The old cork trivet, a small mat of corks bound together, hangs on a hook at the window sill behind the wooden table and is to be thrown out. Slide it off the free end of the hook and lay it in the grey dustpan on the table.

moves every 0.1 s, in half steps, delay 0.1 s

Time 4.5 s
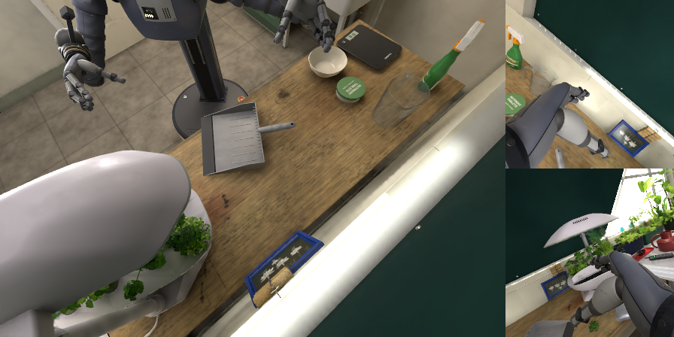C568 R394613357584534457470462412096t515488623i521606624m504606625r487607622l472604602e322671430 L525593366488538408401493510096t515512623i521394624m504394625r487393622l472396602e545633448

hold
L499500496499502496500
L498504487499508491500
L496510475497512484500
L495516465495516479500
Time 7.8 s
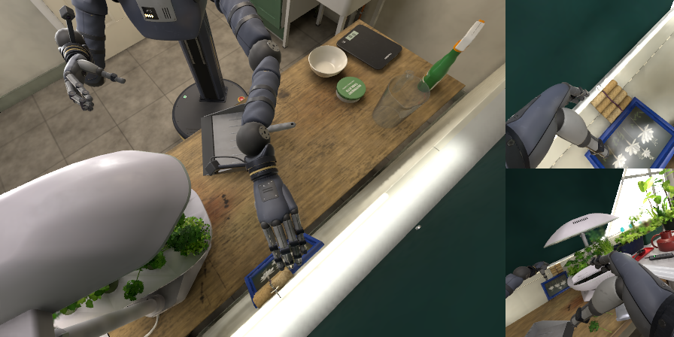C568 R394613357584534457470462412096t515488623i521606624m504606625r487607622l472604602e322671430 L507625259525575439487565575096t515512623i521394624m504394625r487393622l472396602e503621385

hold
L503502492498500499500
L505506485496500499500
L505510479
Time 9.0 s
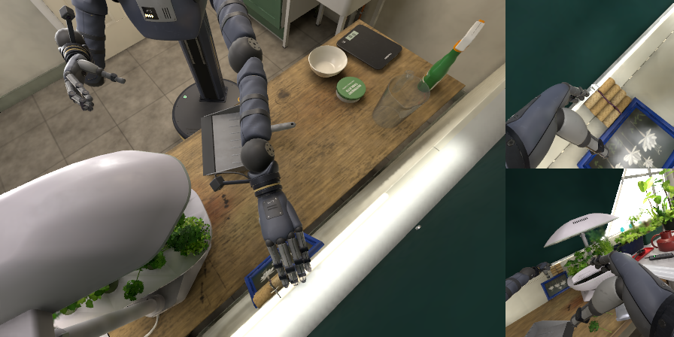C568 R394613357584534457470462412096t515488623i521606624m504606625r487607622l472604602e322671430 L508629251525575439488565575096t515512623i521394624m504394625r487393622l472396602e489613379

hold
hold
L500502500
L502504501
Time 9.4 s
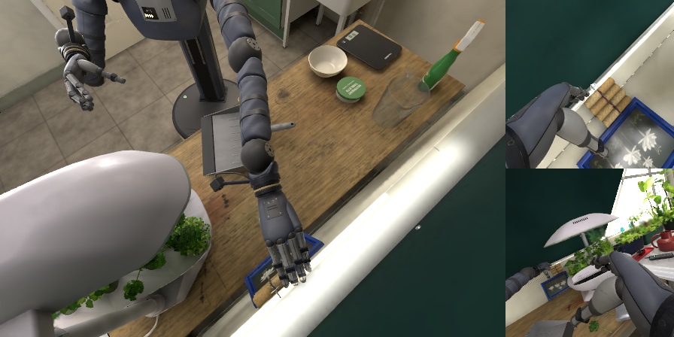C568 R394613357584534457470462412096t515488623i521606624m504606625r487607622l472604602e322671430 L508629251525575439488565575096t515512623i521394624m504394625r487393622l472396602e489613379

hold
hold
hold
L497500503502500501500
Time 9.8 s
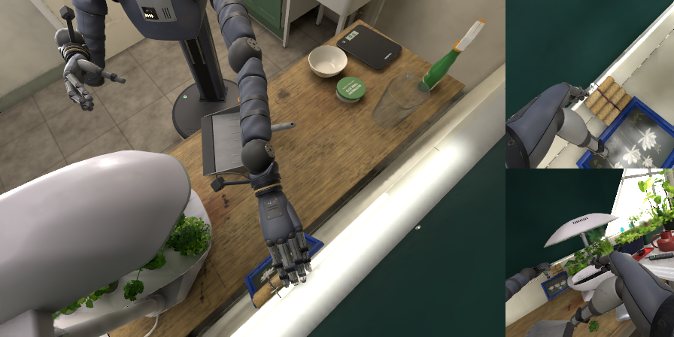C568 R394613357584534457470462412096t515488623i521606624m504606625r487607622l472604602e322671430 L509629251525575439488565575096t515512623i521394624m504394625r487393622l472396602e489613379

L496500505
L495500507504500501500
L497498508504500501500
L496498505504500501500
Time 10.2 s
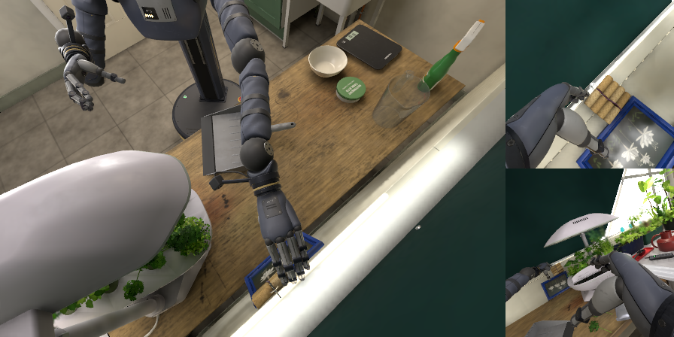C568 R394613357584534457470462412096t515488623i521606624m504606625r487607622l472604602e322671430 L508629252524576440487564576096t515512623i521394624m504393625r487393622l472396602e491615380

hold
L500500500
hold
hold
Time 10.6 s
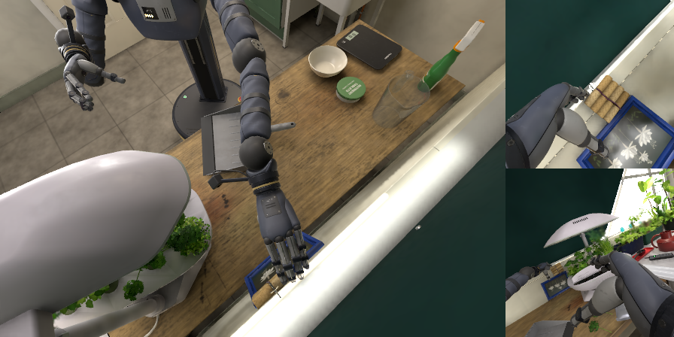C568 R394613357584534457470462412096t515488623i521606624m504606625r487607622l472604602e322671430 L508629253524577441487563577096t515512623i521394624m504393625r487393622l472396602e492615380

L497500501500500506500
L494500504500498513500
L492500506499498521500
L492500506498498525500
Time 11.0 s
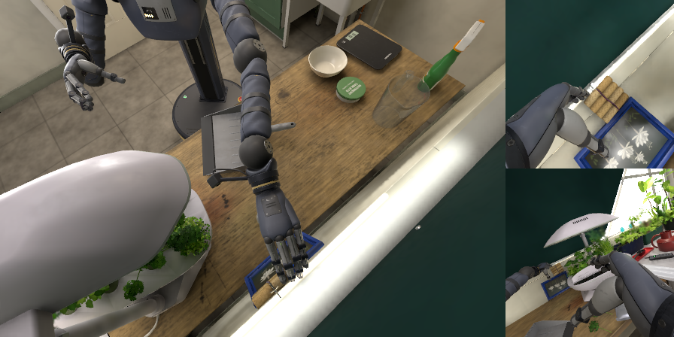C568 R394613357584534457470462412096t515488623i521606624m504606625r487607622l472604602e322671430 L506629253519578441482562576096t515512623i521394624m504393625r487393622l472396602e492615380

L494500506498500516500
L494500504501500509500m500501500
L497500503
Lm500503501
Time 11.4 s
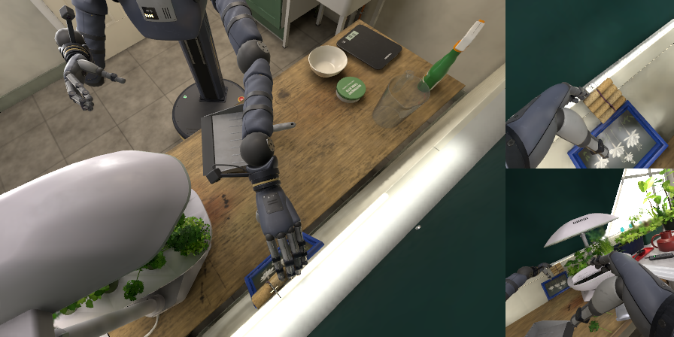C568 R395613357584534457470462412096t515488623i521606624m504606625r487607622l472604602e322671430 L505629254511580441475560576096t515512623i521394624m504392625r487393622l472396602e494617381

Lm500501500
Lm500501500
hold
L500498500
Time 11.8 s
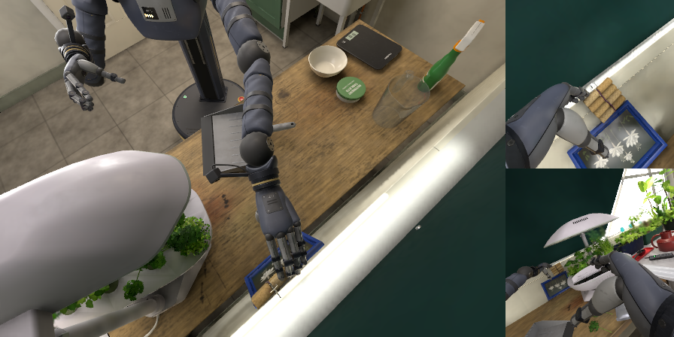C568 R394613357584534457470462412096t515488623i521606624m504606625r487607622l472604602e322671430 L505629255511580441475560576096t515512623i521394624m504393625r487393622l472396602e495617381

L500496500
L500494500497500501500
L497490501496500505500
L496484505496500511500
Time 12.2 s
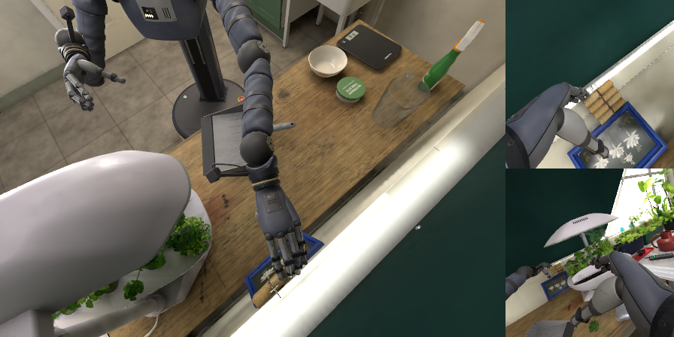C568 R394613357584534457470462412096t515488623i521606624m504606625r487607622l472604602e322671430 L505628254510579440475560575096t515512623i521394624m504394625r487393622l472396602e495617381

L494480506495500520500
L493480508494500523500
L491482507494500523500
L495490507495498515500
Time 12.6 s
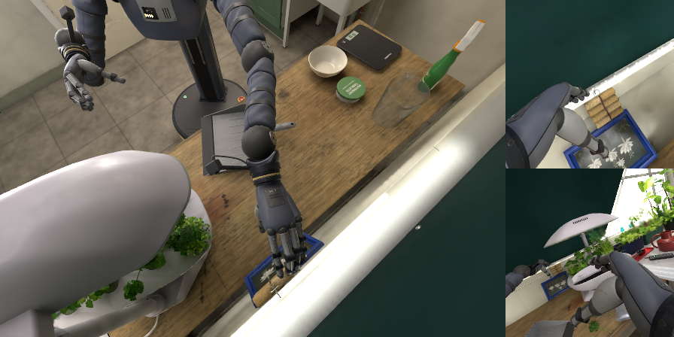C568 R394613357584534457470462412096t515488623i521606624m504606625r487607622l472604602e322671430 L503624256499578437466559573096t515512623i521394624m504394625r487393622l472396602e497619382

hold
hold
hold
Lm500513501r500507501l499507504
Lr499513503l497511506
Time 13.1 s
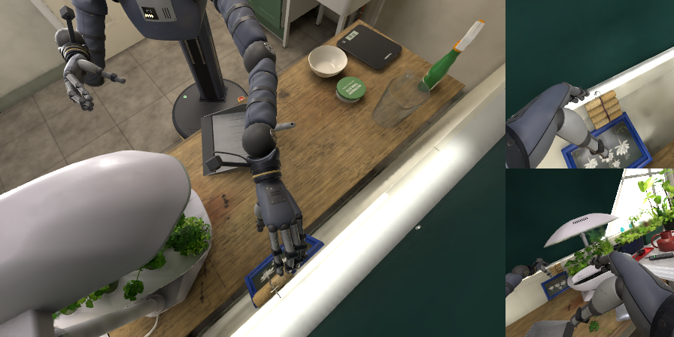C568 R394613357584534457470462412096t515488623i521606624m504606625r487607622l472604602e322671430 L502623256496576436463559572096t515512623i521394624m504394625r487393622l472396602e499620383

Lm499511501r497513502l497511505
Lm498506502r496513501l497511504
Lm498506502r498513501l498512503
Lm499507502r500513500l499512503
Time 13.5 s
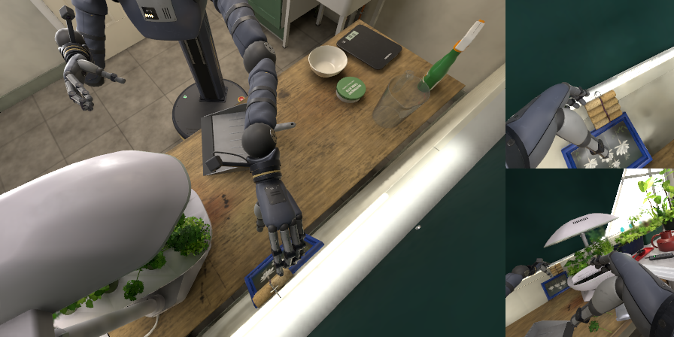C568 R394613357584534457470462412096t515488623i521606624m504606625r487607622l472604602e322671430 L502623256496576436463559572096t515512623i521394624m503408627r485409624l468409609e499620383

Lm500508501r501511500l499512502
Lm501509501r501511500l500512501
Lm501509500r501509500l501512501
Lm501509500r501509499l503511500
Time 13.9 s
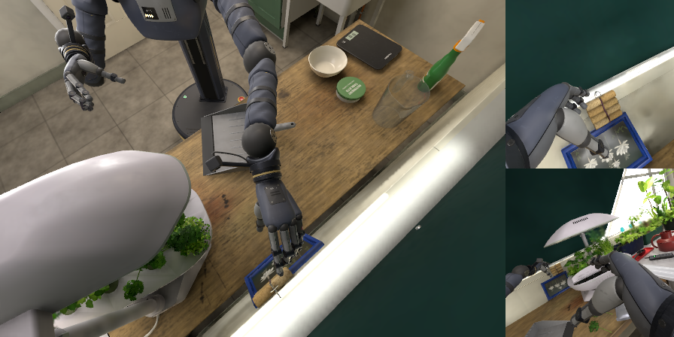C568 R394613357584534457470462412096t515488623i521606624m504606625r487607622l472604602e322671430 L502623256496576436463559572091t515512623i521394624m502418629r485424624l467426612e499620383

Lm500509499r501510499l503509499
Lm500509499r501509499
L498500499501500503500m500509499r501509499l502504499
L498500499499500508500m501509499r501508498l502504499
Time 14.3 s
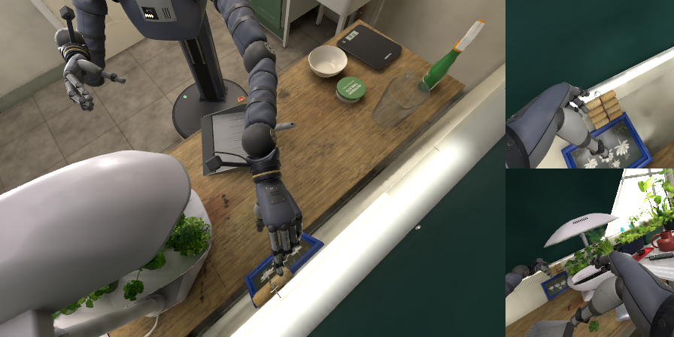C568 R394613357584534457470462412096t515488623i521606624m504606625r487607622l472604602e322671430 L502623256496576436463559572085t515512623i521394624m503430628r486437623l470438611e499620383

L497500497497500516500m501509498
L497502497495500526500m501509498r501503499l501502499
L495502496495498532500m500507498l501502499
L496504494492498535500
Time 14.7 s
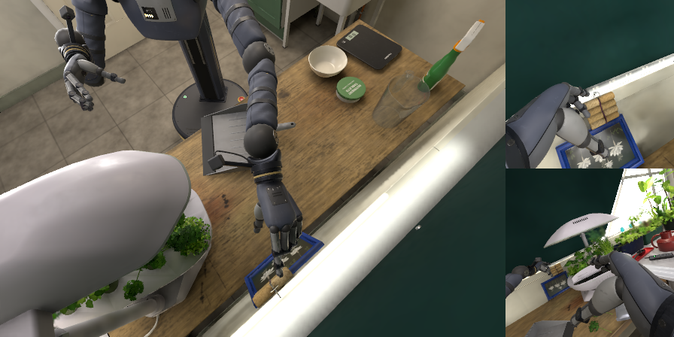C568 R394613357584534457470462412096t515488623i521606624m504606625r487607622l472604602e322671430 L501624256487574434456555571079t515512623i521394624m504442626r487445622l472442610e498620383

L494504492492496535500
L493504491492496535500
L493502491490496535500
L494502492490494535500
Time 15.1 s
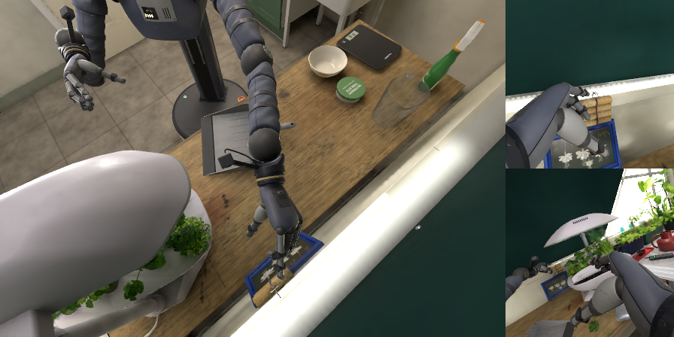C568 R394613357584534457470462412096t515488623i521606624m504606625r487607622l472604602e322671430 L499624254470565430441545567077t515512623i521394624m504446625r488445621l472443609e496622382

L494502492492494535500
L494504492493496533500
L494502492492494529500
L496502492494494523500
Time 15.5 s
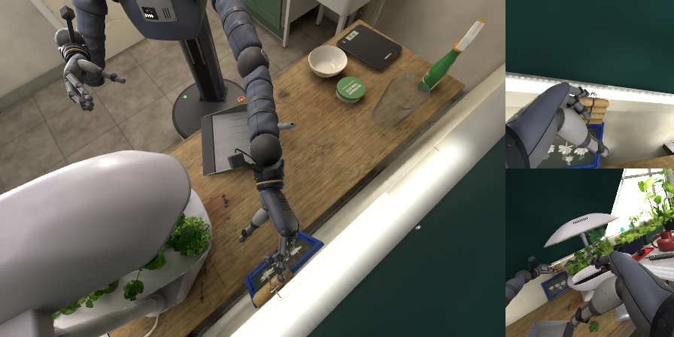C568 R394613357584534457470462412096t515488623i521606624m504606625r487607622l472604602e322671430 L498624252458550425428532562077t515512623i521394624m504446625r488445621l472443609e493623382

L496502494495496515500
hold
hold
hold
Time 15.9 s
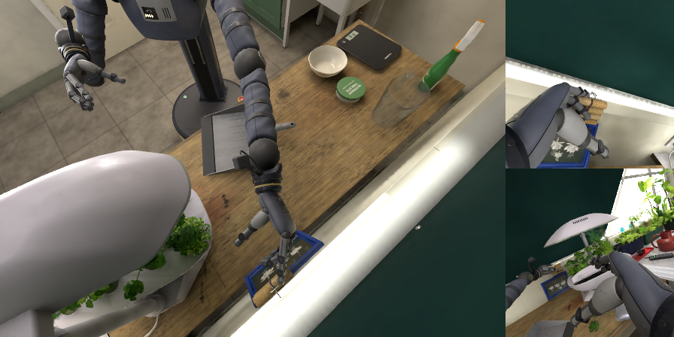C568 R394613357584534457470462412096t515488623i521606624m504606625r487607622l472604602e322671430 L497624250454542421423525558077t515512623i521394624m504446625r488445621l472443609e491624381

hold
L502500494500498500500
L503500491498496499500
L501500492498496499500
L499500491498496499500
